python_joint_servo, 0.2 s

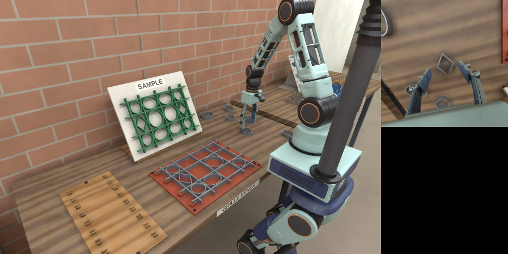R joints 12 26 -10 122 8 33 -27, 407 -143 63, 0 0 -100, 2 100 0, 80. Torso joints 382. Base. Camera -234 846 650, 66 -59 -48, -67 -75 0
arm.servo_j([0.213, 0.445, -0.175, 2.129, 0.140, 0.577, -0.464])
arm.gripper.move(0.080)
torso.move(0.382)
base.move(0.000, 0.000, 0.000)

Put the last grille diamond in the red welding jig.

arm.servo_j([0.209, 0.452, -0.175, 2.133, 0.139, 0.563, -0.459])
